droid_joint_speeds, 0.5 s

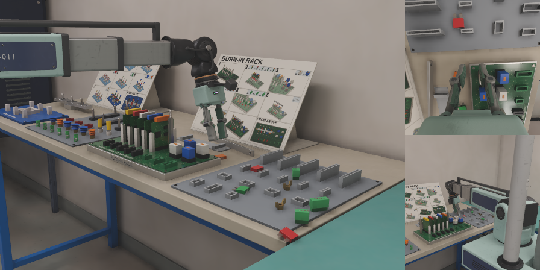R joints 14 89 110 112 -17 -85 78, 713 -230 83, 0 -29 -96, -100 1 -1, 29. Torso joints 679. Base. Camera -149 -1077 390, 67 70 -25, 73 -69 0

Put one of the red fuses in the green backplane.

[0.04, -0.14, 0.033, 0.032, -0.62, 0.27, 0.16, 0.51, 0.000, 0.000, 0.000, 0.000]
